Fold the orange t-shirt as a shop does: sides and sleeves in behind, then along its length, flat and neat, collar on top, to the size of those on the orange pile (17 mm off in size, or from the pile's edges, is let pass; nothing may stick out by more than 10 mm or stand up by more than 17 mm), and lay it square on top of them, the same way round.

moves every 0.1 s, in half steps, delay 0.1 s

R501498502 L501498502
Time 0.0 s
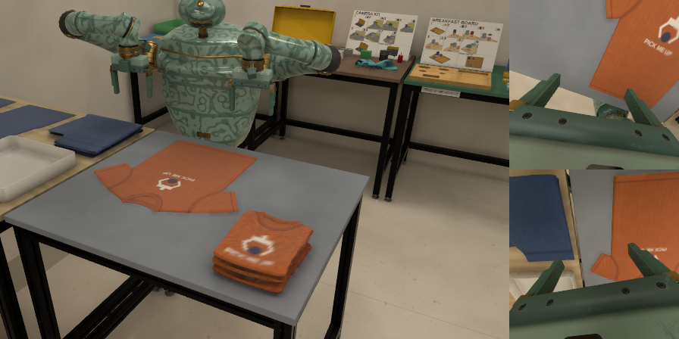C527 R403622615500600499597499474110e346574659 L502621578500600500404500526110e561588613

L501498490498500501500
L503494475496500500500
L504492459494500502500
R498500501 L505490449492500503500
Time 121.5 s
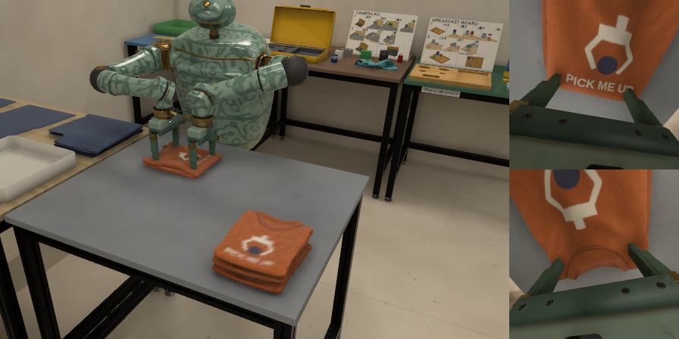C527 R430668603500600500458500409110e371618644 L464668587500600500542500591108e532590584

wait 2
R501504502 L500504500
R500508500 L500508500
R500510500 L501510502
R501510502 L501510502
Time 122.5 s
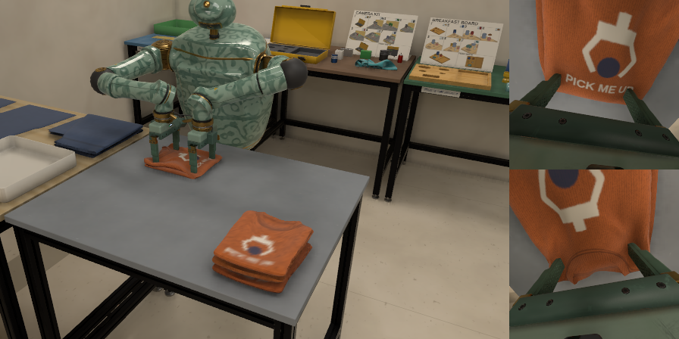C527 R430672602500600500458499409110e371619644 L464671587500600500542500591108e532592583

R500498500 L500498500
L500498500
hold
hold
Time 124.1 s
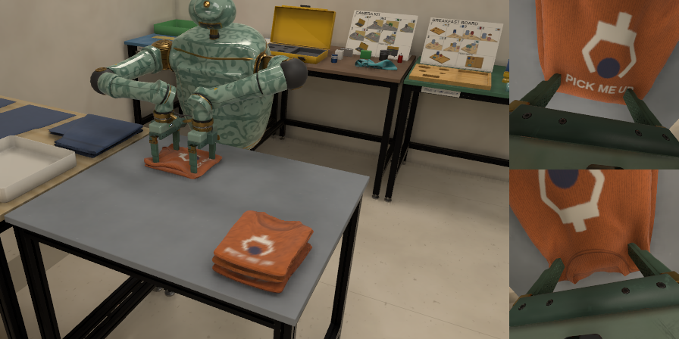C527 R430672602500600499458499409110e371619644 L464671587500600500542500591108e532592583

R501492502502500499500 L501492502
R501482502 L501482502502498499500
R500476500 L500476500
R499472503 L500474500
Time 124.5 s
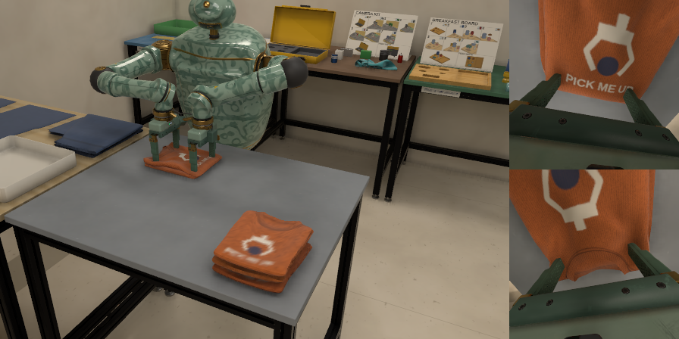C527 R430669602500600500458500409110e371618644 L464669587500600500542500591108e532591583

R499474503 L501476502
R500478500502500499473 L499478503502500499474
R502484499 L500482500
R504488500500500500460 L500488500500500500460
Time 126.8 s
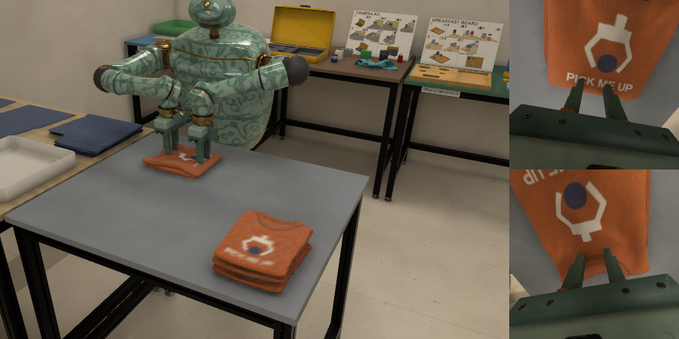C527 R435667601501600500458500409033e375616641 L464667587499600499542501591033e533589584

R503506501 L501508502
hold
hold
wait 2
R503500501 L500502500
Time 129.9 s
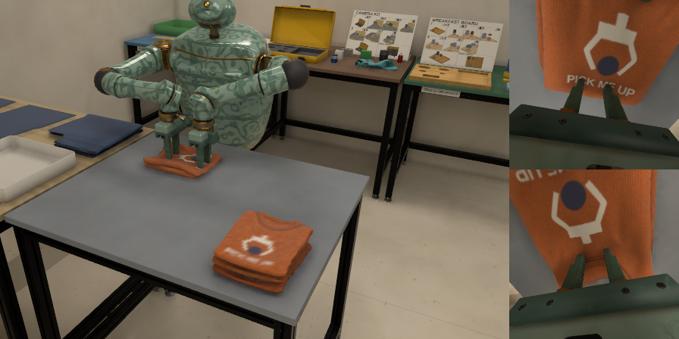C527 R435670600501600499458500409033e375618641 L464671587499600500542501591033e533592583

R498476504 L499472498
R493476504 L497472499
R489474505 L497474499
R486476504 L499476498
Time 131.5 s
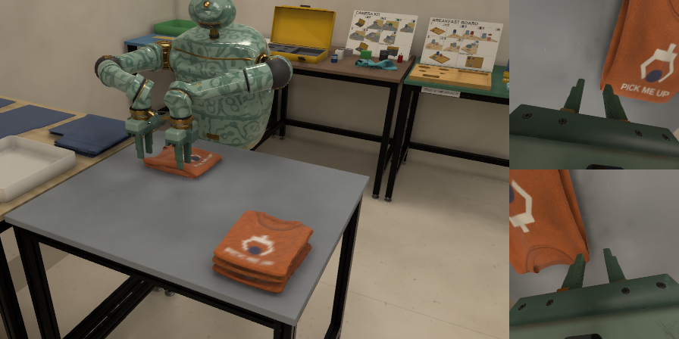C527 R416661579499600501459500409033e378607640 L450661563501600501542499591033e519592583

R490516478 L488516477
R495516489 L492518488
R498518497 L498518497
R500520500 L501520502
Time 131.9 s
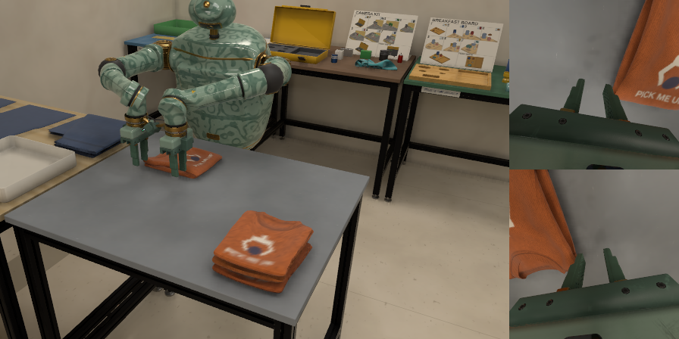C527 R414665574498600501459500409033e381609638 L448665558502600500542499591033e514595582

R501522502e498522501 L501522502e499506498
R501522502 L501522502
R499522503 L500522500
R501522502 L501522502
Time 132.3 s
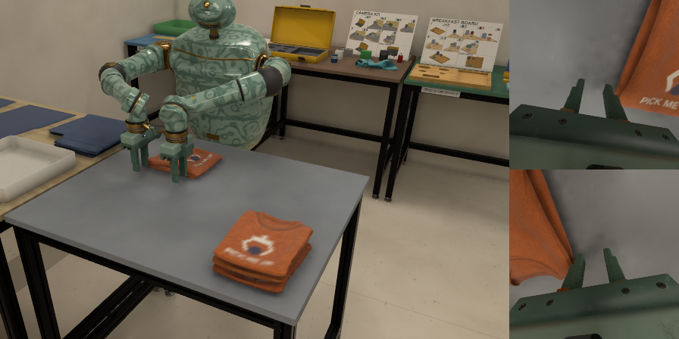C527 R414670574498600500459500409033e381613638 L448670558502600500542499591033e514597582

R501520502 L501520502
R501512502 L501512502
hold
hold
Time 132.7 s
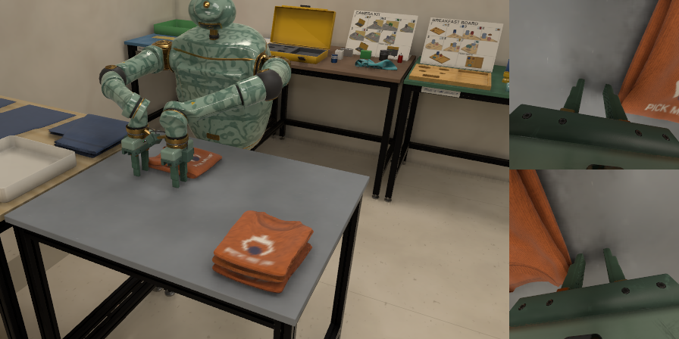C527 R414673574498600500459500409033e381615638 L448673558501600500542499591033e514600582

hold
R502498503501502497500 L500496504499500503500
R504496509500502496500 L503494508
R504494514 L505494511
R504494514 L505496516
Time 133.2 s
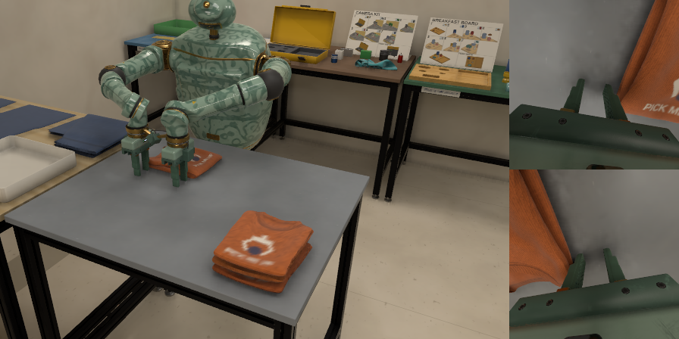C527 R414673575500600500458500409033e380616639 L448673559500600500542500591033e515600582

R507496515 L506498517501498502500
R509498518 L509500518
R509500521 L509498518500500500500
R510500522 L509498521
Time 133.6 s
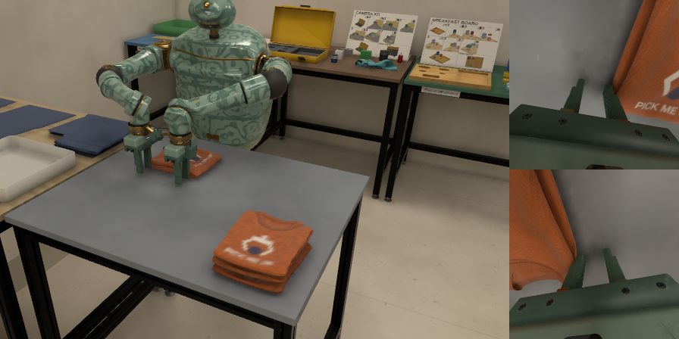C527 R416673578500600500458500409033e378616640 L450673563499600500542500591033e518599581

R510498522 L508498523
R511498524 L511498524
R511498524 L514498525
R511498524 L512500526
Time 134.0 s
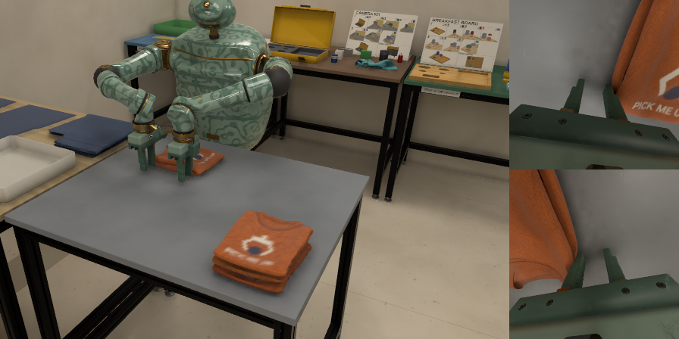C527 R418673583500600500458500409033e375616641 L452673567499600500542500591033e520597582

R511498524 L511500524
R511500524 L511498524
R510500522 L510498522
R509498521 L509498521e504490502
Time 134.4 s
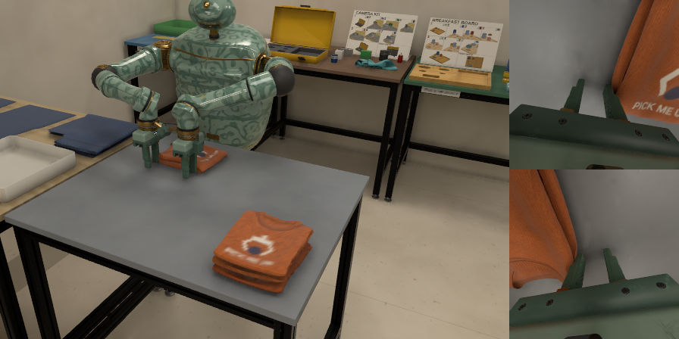C527 R420673588500600500458500409033e373616643 L454673572500600500542500591033e523596582

R506498513 L506498513
hold
hold
hold
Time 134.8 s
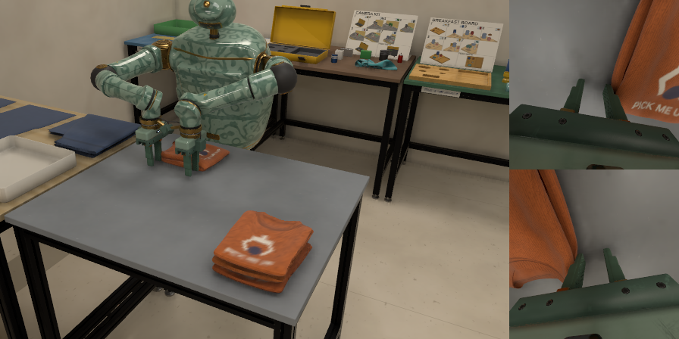C527 R422673591500600500458500409033e372617643 L456672575500600500542500591033e525595582

R503498508 L503500508
R506498513 L506500513
R507500515 L507498515
R506500517e497510502 L506498517
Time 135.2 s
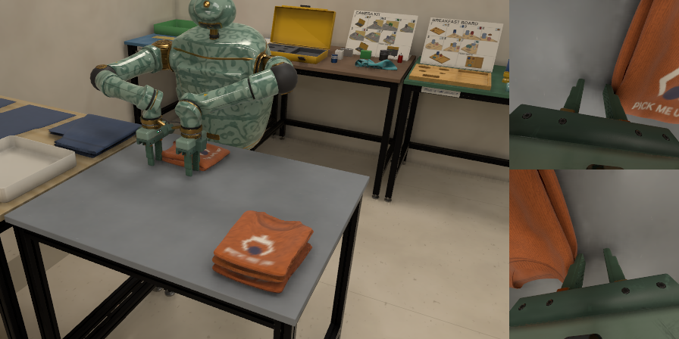C527 R422673592500600500458500409033e372617644 L456673576500600500542500591033e525595582

R507500519 L507498519
R509500521 L507498519
R510498522 L509498521
R510498522 L510500522
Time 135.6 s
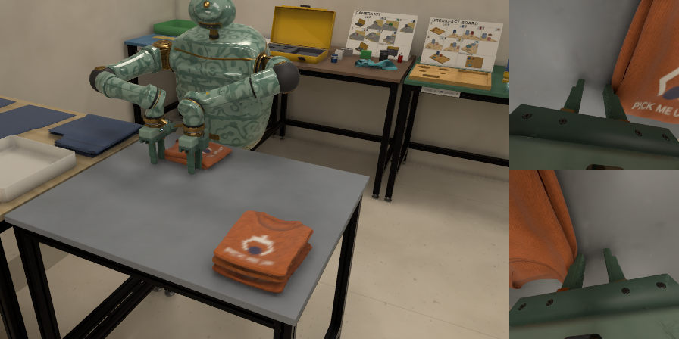C527 R424673596500600500458500409033e370618645 L458673580500600500542500591033e527594582

R510498522 L510500522
R510498522 L512500523502500499500
R511500524 L511498524
R511500524 L511498524
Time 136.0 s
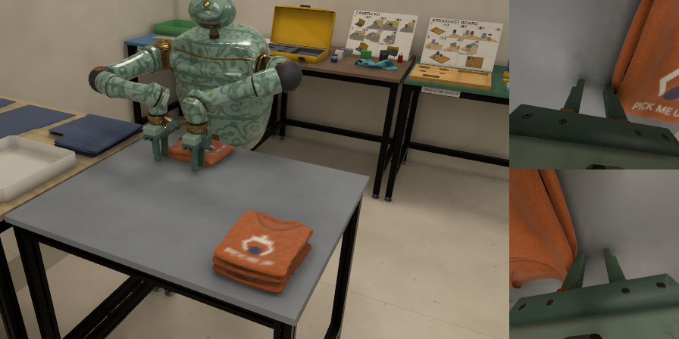C527 R426673601500600500458500409033e369619645 L460673585500600500542500591033e528593582

R510500522 L510500522
R510498522 L510500522
R510498522 L510498522
R509500521 L509498521
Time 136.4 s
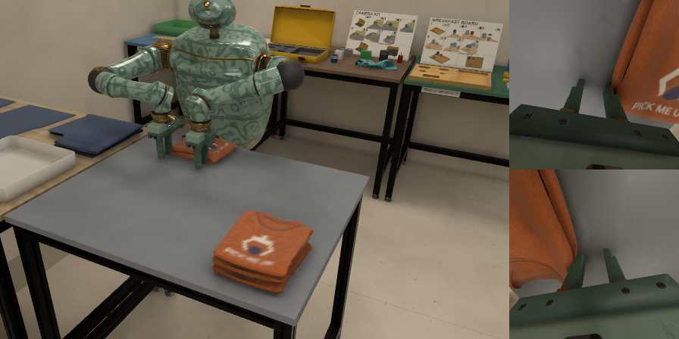C527 R428673606500600500458500409033e368619646 L462673590500600500542500591033e530592583

R509500518 L509500518
R509500518 L508500516
R508498516 L508500516
R506498513 L507500515
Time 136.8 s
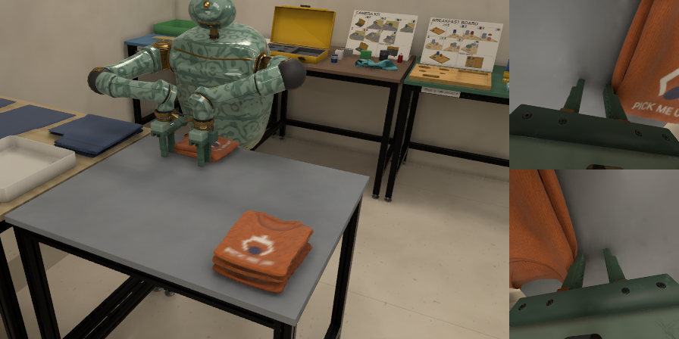C527 R430673610500600500458500409033e368620646 L464673594500600500542500591033e531592583

R503498508 L503498508
hold
hold
hold
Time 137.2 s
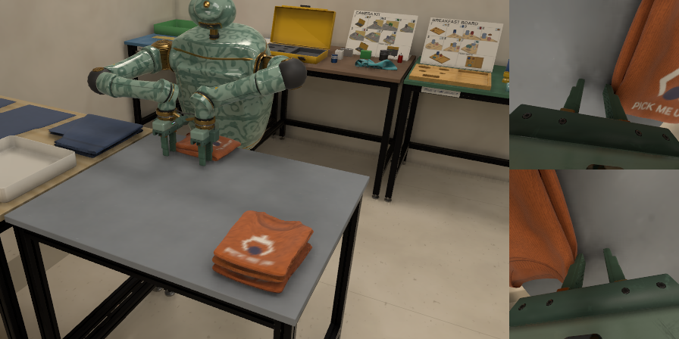C527 R431673611500600500458500409033e368620646 L465673595500600501542499591033e531592583

R502500503 L502500506
R504500507501502502500 L504500509497502499500
R505498511 L505498511
R505498511 L505498511500500500500
R504500509 L505498508
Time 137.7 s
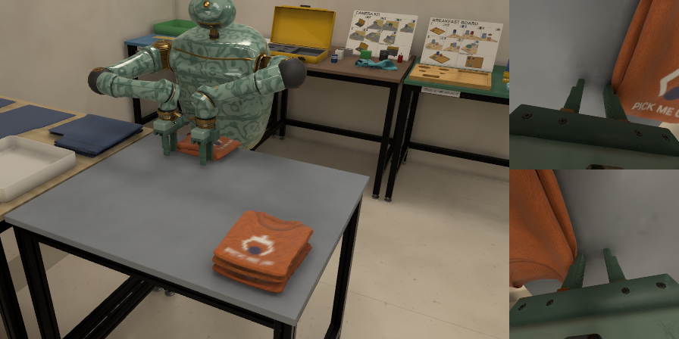C527 R432673612500600501457500410033e368620646 L465673597500600499543500590033e531591583

R503500508 L504498507
L502498506
hold
hold
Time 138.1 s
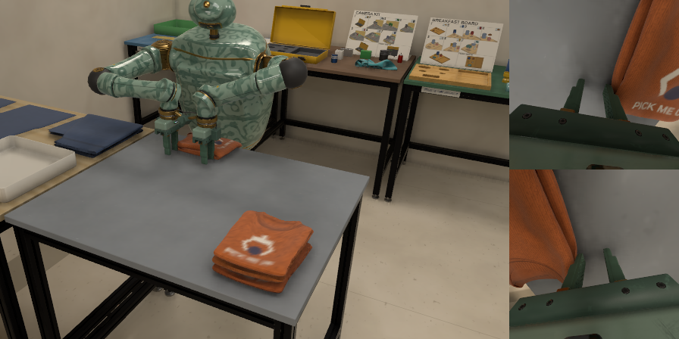C527 R432673614500600501457500410033e368620646 L466673598500600500542500591033e532591583

hold
hold
R498496497497498499500 L498498494
R495494489 L496496486
R494490487 L493490485
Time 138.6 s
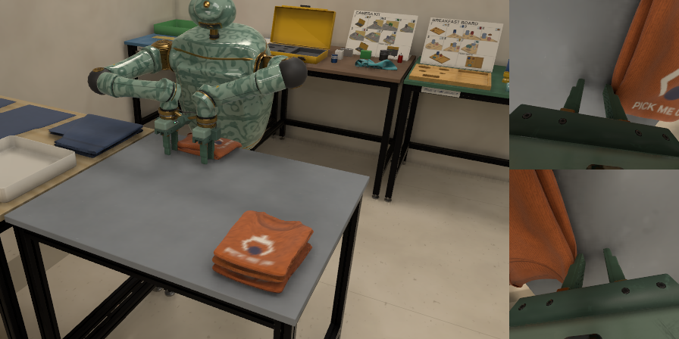C527 R432673613500600500458500409033e368619646 L466673597500600500542500591033e532591583

R494484487500498500505 L494486487500498500505
R489474490 L497474488
R483464496 L501462487
R476454499 L503454486
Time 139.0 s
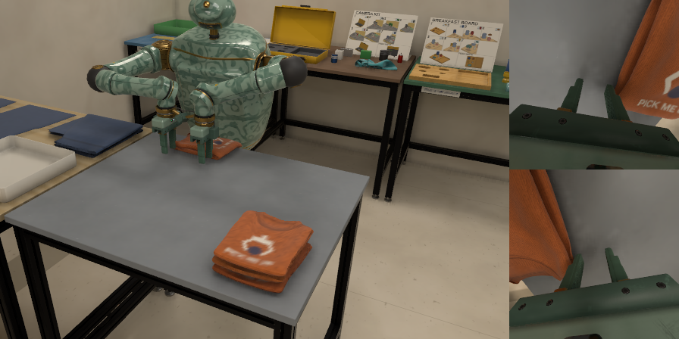C527 R430669610500600500459500409038e368617646 L465669594500600500542500591038e532589584

R471448502500500500506e481474515 L506450487500500500506
R464450507 L512450485
R457452511501500502508 L516452485500500500508
R450456515 L521454481
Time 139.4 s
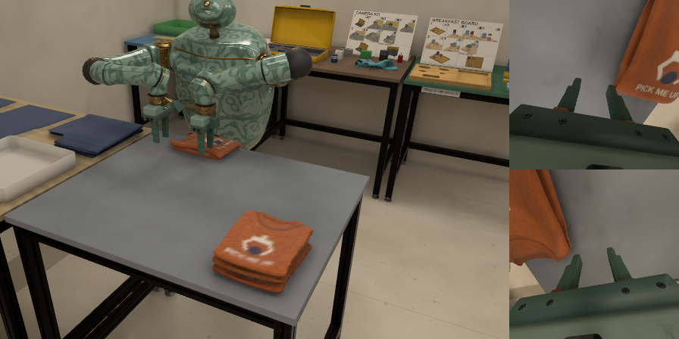C527 R423659611500600499459499409044e363611650 L466659591500600500542500591044e536584586

R443458518500500500508 L526456481500500500508
R438458521 L530458480
R437462524500500500508 L532462479500500500508
R437464524 L532466479
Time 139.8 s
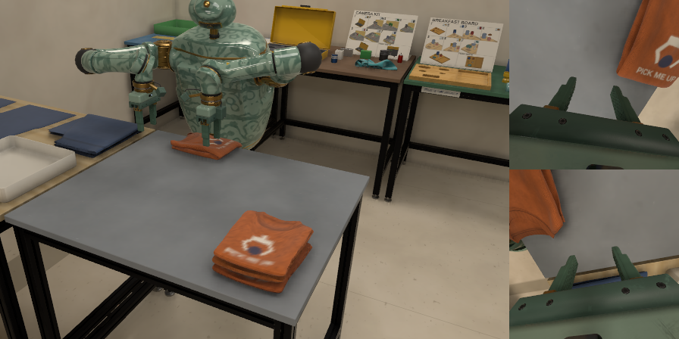C527 R409648615500600499459499409068e352603662 L473648586500600500542500591068e545580590

R443468522 L530470483
R465482513 L518482491499500498500
R489494505 L508494497e503492505
Le499494503
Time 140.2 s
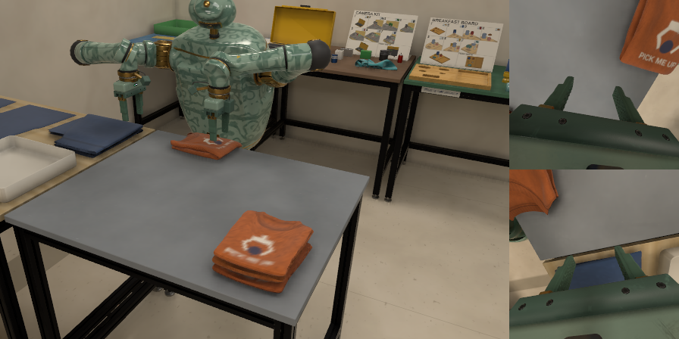C527 R400643619500600499459499409068e348600668 L477643583500600500542500591068e549580591

hold
hold
hold
B498500500
